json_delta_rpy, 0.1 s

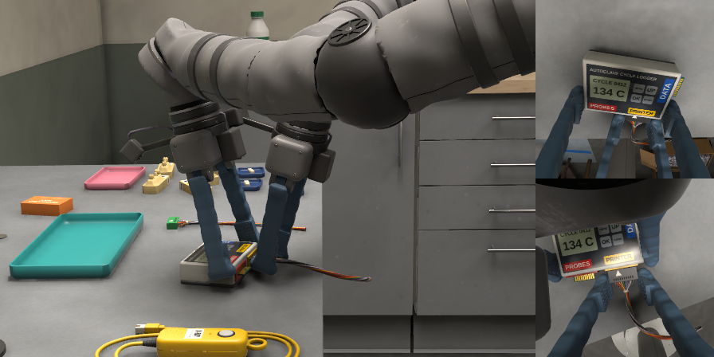R 540 22 23, 26 -1 -96, -4 -100 0, 33. L 580 43 31, -25 0 -97, -3 -100 0, 99. Camera 263 1030 367, 26 -94 -23, -97 -26 -3

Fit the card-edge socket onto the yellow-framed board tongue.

{"right": {"position": {"x": 1.1, "y": 0.5, "z": 0.1}, "grip": 0.16}, "left": {"grip": 0.71}}
